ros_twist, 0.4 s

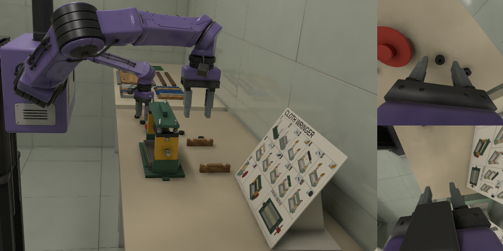R 478 -299 302, 0 0 -100, 100 -1 0, 46. L 409 472 41, 0 0 -100, -49 87 0, 59. Base. Camera 236 -1285 605, 21 92 -32, 98 -19 8

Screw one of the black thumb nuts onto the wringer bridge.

right_twist: {linear: {x: 0.000, y: 0.000, z: 0.000}, angular: {x: 0.00, y: 0.00, z: 0.00}}
right_gripper: {position: 0.046}
left_twist: {linear: {x: 0.000, y: 0.000, z: -0.047}, angular: {x: 0.00, y: 0.00, z: 0.00}}
left_gripper: {position: 0.059}
cmd_vel: {linear: {x: 0.000, y: 0.000}, angular: {z: 0.000}}
